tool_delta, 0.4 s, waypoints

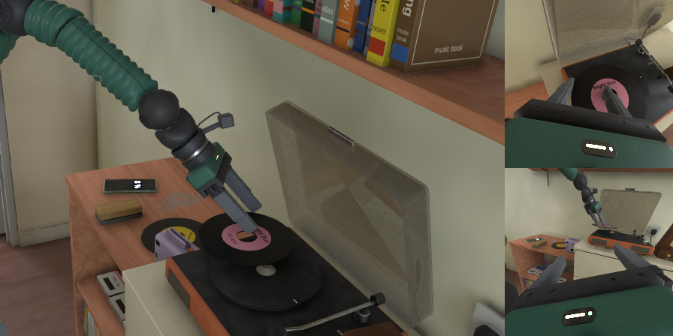R -339 607 653, 68 7 73, 70 -33 -63, 110. L 47 579 958, 68 73 -7, -11 0 -99, 66. Base. Camera 1626, 4 45 89, 100 -9 0

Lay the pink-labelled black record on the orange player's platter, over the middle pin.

R500500500500500500500 L517534534499501500497 B500500500
